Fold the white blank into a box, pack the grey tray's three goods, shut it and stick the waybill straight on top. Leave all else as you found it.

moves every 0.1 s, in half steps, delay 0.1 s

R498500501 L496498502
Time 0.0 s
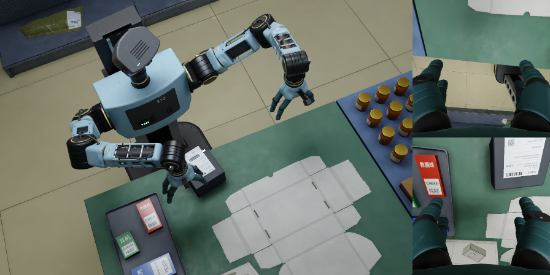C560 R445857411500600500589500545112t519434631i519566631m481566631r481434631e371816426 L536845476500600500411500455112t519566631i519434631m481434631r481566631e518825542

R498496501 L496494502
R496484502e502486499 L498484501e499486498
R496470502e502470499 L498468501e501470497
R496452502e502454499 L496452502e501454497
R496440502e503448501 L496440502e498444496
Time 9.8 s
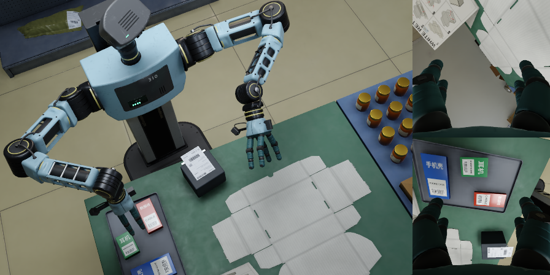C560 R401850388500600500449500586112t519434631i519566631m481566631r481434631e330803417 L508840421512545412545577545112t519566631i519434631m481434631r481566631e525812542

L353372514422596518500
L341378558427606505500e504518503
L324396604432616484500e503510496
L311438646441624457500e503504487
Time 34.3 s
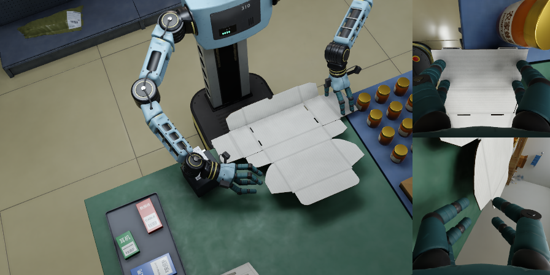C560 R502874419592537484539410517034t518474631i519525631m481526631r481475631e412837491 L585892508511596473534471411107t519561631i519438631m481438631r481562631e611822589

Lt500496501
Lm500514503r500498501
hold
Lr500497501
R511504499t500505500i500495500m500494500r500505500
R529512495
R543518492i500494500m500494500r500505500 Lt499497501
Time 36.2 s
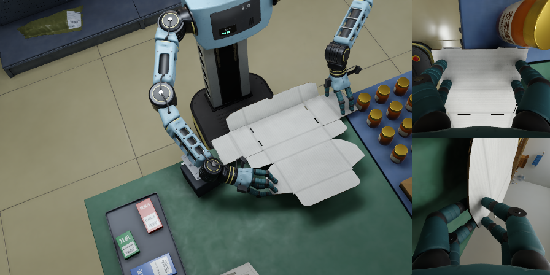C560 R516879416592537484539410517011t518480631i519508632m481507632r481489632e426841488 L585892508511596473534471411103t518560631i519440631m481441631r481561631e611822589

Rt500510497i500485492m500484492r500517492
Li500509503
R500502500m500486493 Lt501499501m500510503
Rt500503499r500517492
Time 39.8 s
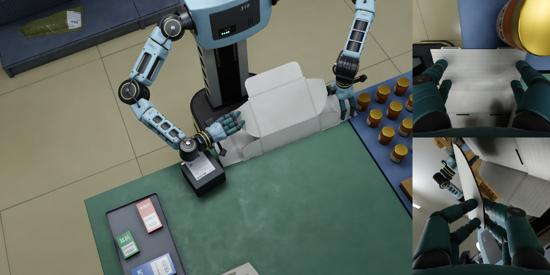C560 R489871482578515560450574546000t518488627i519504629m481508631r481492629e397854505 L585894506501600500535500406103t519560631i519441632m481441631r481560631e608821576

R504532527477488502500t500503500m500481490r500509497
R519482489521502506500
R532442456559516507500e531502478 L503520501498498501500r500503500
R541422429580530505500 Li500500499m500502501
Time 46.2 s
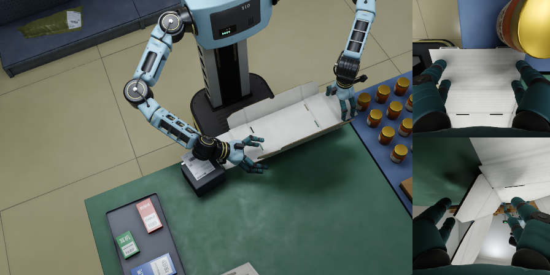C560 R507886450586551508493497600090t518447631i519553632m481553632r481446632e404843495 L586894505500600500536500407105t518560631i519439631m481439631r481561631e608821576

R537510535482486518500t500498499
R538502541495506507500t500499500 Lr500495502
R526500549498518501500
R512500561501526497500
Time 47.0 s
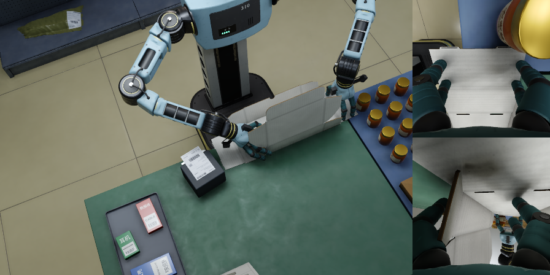C560 R511889466578562498496510599093t518445631i519555631m481555631r481444631e400836496 L585894506500600500536500407105t518561631i519440631m481440631r481561631e608821576

R503530512t500502501r500502501
R504532509
Lm500502501r500494502
R504530503496500502500i500507501r500502500
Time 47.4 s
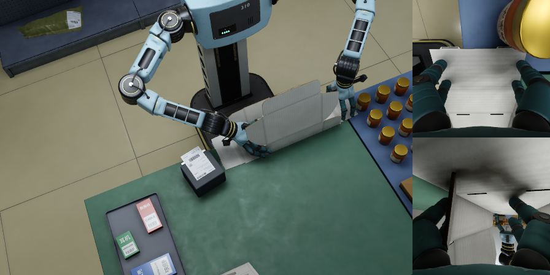C560 R511890467579561499496506600085t518447632i519549631m481555631r481445631e400837496 L585894506500600500536500407105t519561631i519440631m481440631r481561631e608821576

Rt500499500i500509501 Lt500498500r500493502
Ri500510500
Rt500499499i500511500
Rt500497499i500503500m500496500 Li500504502
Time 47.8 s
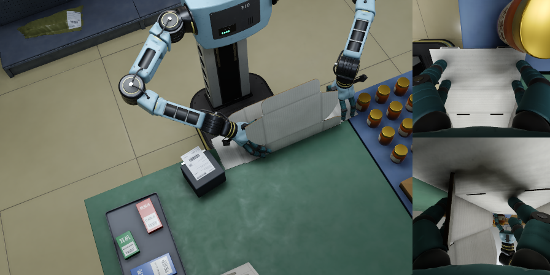C560 R511890467579561500496505600085t518447632i519548631m481555631r481446631e400837496 L585894506500600500536500407105t519561631i519440631m481440631r481561631e608821576

R505528502i500501500m500494500r500499500 Lt500498501r500493502
Ri500499500 Lr500492502
Rt500502500i500498500m500497500r500502500 Lt500497501
Rt500507501i500491501m500492501r500511501
Rt500512501i500485501m500486501r500518501
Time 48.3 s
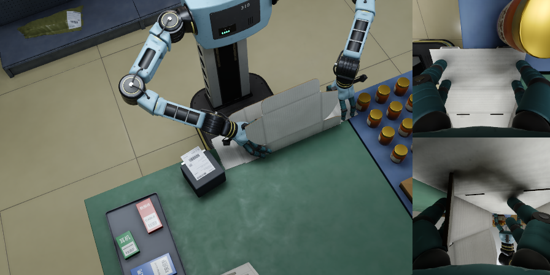C560 R511890468579561500496505600086t518444631i519547630m481550631r481445631e400837496 L585894506500600500536500407105t519561631i519440631m481440631r481561631e608821576

Rt500512501i500482501m500483501r500520501
Rt500512500i500479500m500484499r500521500 Lr500492502
Rt500512500m500491499r500518500 Lm500502501
Rt500508501i500483501m500500499r500513501
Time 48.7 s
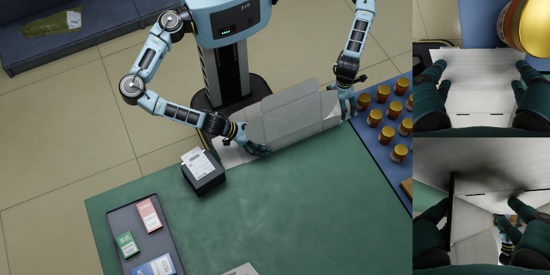C560 R511890468579561500496504600081t518450631i519548630m481535632r481451631e400837496 L585894506500600500536500407105t519560631i519440631m481440631r481561631e608821576

Rt500505500i500486501m500507500r500508501 L502520504
Rt500503501i500488502m500510501r500505501 L502500504
Rt500502500i500490501m500509500r500504500 L502476504
Rt500501500i500491501m500507500r500503500 L501468502i500504501
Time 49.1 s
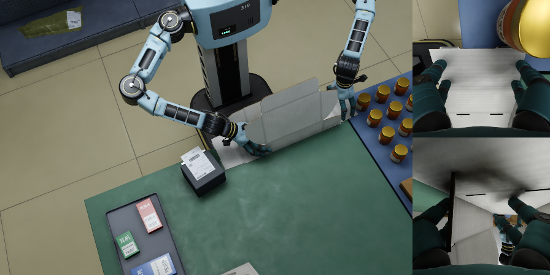C560 R511890468579561500496504600081t518450631i519548630m481536631r481451631e400837496 L585894506500600500536500407104t519560631i519440631m481440631r481560631e608821576

Ri500493502m500506500r500502501 L500472500t499500500i500501500m500499500r500498501
Rt500501500r500502501 Lt500502500i500498499r500504499
Lt500502499i500497498r500506498
Rt500504501i500491502m500499500r500506501 Li500497499m500499499
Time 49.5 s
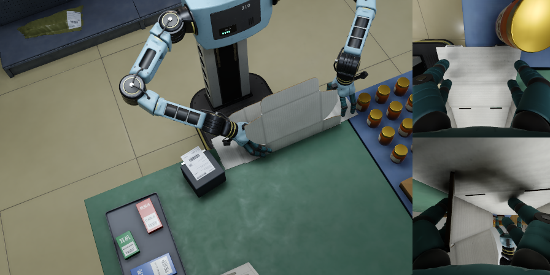C560 R511890468579562500496504600082t518449631i519548629m481544631r481449631e400837496 L585890506500600500536500407100t518559632i519443632m481441632r481555633e608820577

Rt500507501i500486502m500493500r500511501
Rt500508501i500484501m500491500r500513501
Rt500508500i500483501m500492500r500513500 Lr500501500
Rt500506500i500486501m500498500r500509500 L504502498
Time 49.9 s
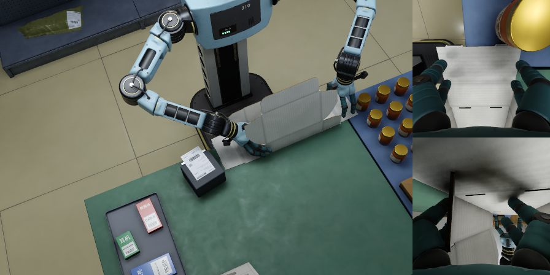C560 R511890468579562500496504600082t519450631i519548629m481540632r481451631e400837496 L585890506500600500536500407104t519560631i519440631m481440631r481560631e608820577

Rt500504500i500488502m500503500r500506501 L504504498
Rt500502501i500490502m500506500r500504501
Ri500491502m500506500r500503501
Rt500502501i500492502m500505500r500503501
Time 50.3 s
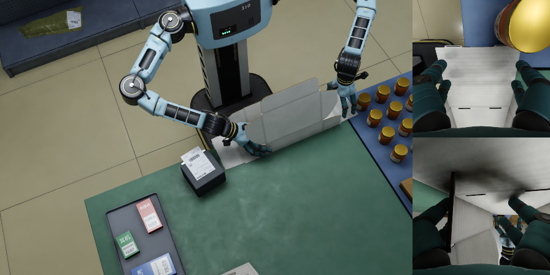C560 R511890468579562501496504600082t519450631i519548629m481539632r481451631e400837496 L586890506500600500536500407104t519560631i519440631m481440631r481560631e608820577

Rt500502500i500492502
Rt500505500i500488502m500497500r500508501
Rt500509500i500482501m500491499r500514500 L499488503496500502500t500494500i500508500m500506500r500492500
Rm500490499r500515500 L489452510484498503500i500510500r500489500e510482538
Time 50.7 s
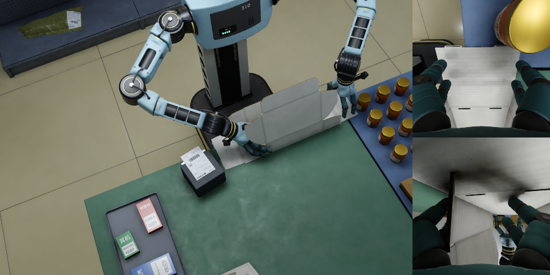C560 R511890468579562500496504600082t519450631i519548629m481542632r481450631e400837496 L586890506500600500536500407104t519560631i519440631m481440631r481560631e608820577

Rt500507501i500484502m500495500r500511501 L477418518471498505500t500494500i500506500r500495500
Rt500504501i500486502m500502501r500507501 L460398519462500505500t500495500i500504500m500505500r500496500
Rt500503501i500488502m500506501r500504501 L444400514457500503500t500498500i500501500m500502500r500499500
Rt500502500i500490502m500507500r500503500 L423414502453502501500t500492501i500512501m500512501r500488501
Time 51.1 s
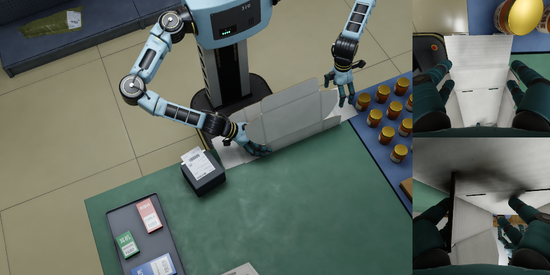C560 R511890468579562501496504600082t519451631i519548629m481537632r481452631e400837496 L581877508498599483536485408088t519552631i519448631m481447631r481552631e610817586

Rt500502500i500491502m500506500r500503500 L405432489454502496500t500498500i500502500m500503500r500498500
Rt500502500i500492502r500503500 L393446477454504496500t500491501i500511501m500513501r500489501
Rm500503500 L389458465457504494500t500502499i500497499m500498499r500503499e491478460
Ri500492502m500501500r500505501 L389470456460506495500e483472437
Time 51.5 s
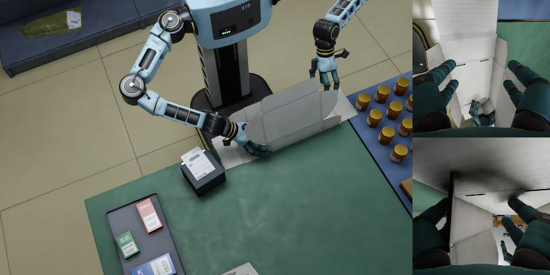C560 R511890468579562501496504600082t519449631i519548629m481543632r481450631e400837496 L566865505501590457534460415075t519546632i519455632m481455632r481545632e611815590

Rt500504501i500490502m500498500r500507501 L400478446467506496500
Rt500505501i500489502m500497500r500508501 L433484440477504498500t500502500m500497500
Ri500488502m500496500 L472486434487502500500i500498500
Rr500508501 L504488431
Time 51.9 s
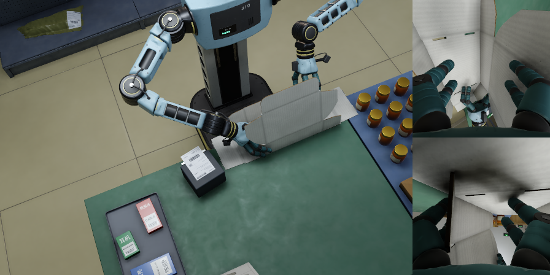C560 R511890468579562501496504600082t519450631i519548629m481542632r481451631e400837496 L551860495502581442531444423083t519550631i519451631m481451631r481549631e607811579

Rt500505500m500499500 L524492430
Rt500504500i500489502m500501500r500506501 L528498430
Rt500503500i500490502m500502500r500505501 L530506430t500501500
Ri500491502m500503500r500504501 L530510430
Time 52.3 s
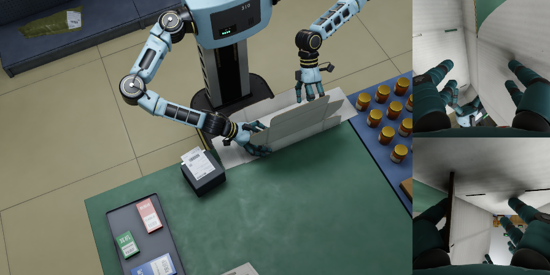C560 R511890468579562501496504600082t519450631i519548629m481540632r481450631e400837496 L554859484502581441531443424082t519548631i519450631m481450631r481549631e605811573

Rt500502501i500492502m500504500 L526512436t500502500e486502471
Ri500491502m500502500 L519508457t500503500
Rt500504501i500488502m500498500r500511501 L505504488497500499500t500504500
Rt500508500i500482501m500492499r500518501 L490498534
